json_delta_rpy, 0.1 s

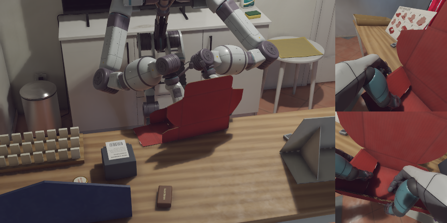R 713 -35 807, -25 20 -95, 97 0 -25, 39, tips 20 20 153, 29 78 155, 6 80 152. L 742 111 829, 54 -31 -78, -30 -94 17, 67, tips 23 -8 153, 30 -96 155, 6 -94 154. Base. Camera 2344 -413 1902, -83 15 -54, 18 98 0

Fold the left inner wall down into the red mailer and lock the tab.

{"right": {"grip": 0.32}, "left": {"position": {"x": -0.4, "y": -0.3, "z": -2.9}, "rotation": {"roll": 0.7, "pitch": -0.1, "yaw": 0.5}, "grip": 0.54, "index": {"index_x": -1.0, "index_y": -0.3, "index_z": 0.1}, "middle": {"middle_x": 0.0, "middle_y": 1.6, "middle_z": 0.0}}}
